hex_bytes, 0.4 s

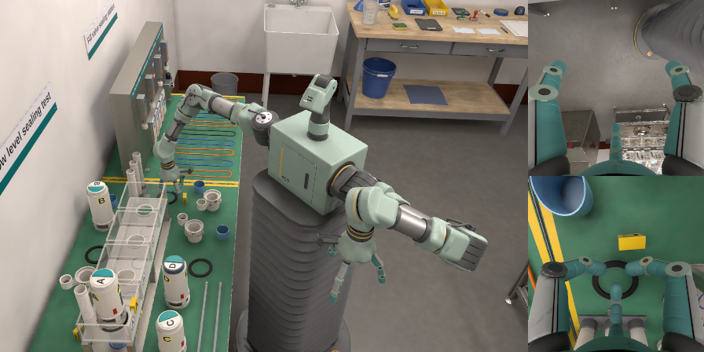R -332 1408 1602, 14 99 0, -49 7 -87, 30, tips 0 -23 132, 20 11 132, -20 12 132. L 252 921 757, 0 100 0, -43 0 90, 142, tips 0 82 147, 71 -41 147, -71 -41 147. Base. Camera 1447, 3 63 78, 100 -5 0

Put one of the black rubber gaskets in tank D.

7FF7FA8067FB805810C988008008008008008008008008007FA8017FF800800800000800800800800800800800800800800800800
